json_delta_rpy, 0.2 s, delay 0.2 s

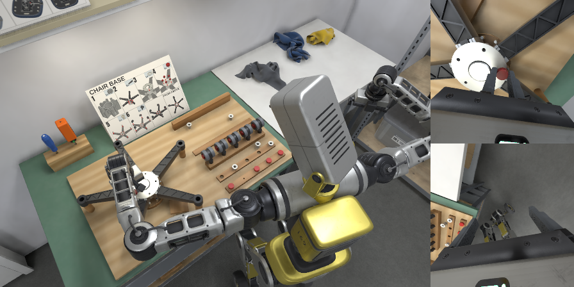R 300 -380 258, 0 0 -100, -57 -82 0, 110. L 336 558 118, 0 0 -100, -36 93 0, 24. Base. Camera -231 401 1124, 55 -18 -81, -31 -95 -1

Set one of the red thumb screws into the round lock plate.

{"left": {"grip": 0.35}}
